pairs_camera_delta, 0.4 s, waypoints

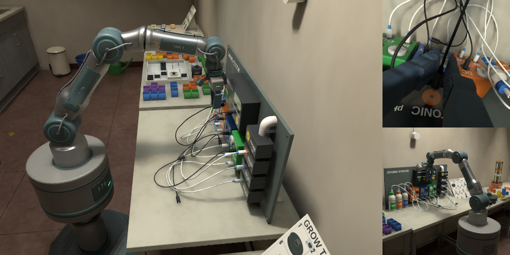R 104 -98 1180, 7 77 63, -13 -62 78, 11. Base. Camera 849, 1 -83 -56

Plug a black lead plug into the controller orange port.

position x=+8 y=+0 z=+0 rotation rx=+0.0 ry=+0.4 rz=+0.3 grip=-11 | base forward=+0 left=+0 turn_left=+0.0
